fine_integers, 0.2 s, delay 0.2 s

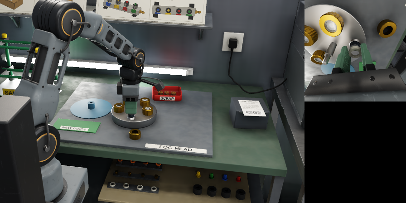R 430 -192 83, 1 0 -100, -99 -13 -1, 27. Base. Camera -670 -404 698, 88 11 -47, 14 -99 3
43007,-19158,8340,-23617,20676,-104,2660,0,0,0

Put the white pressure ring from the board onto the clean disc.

43074,-19109,7253,-23617,20677,-105,2065,-2,0,0
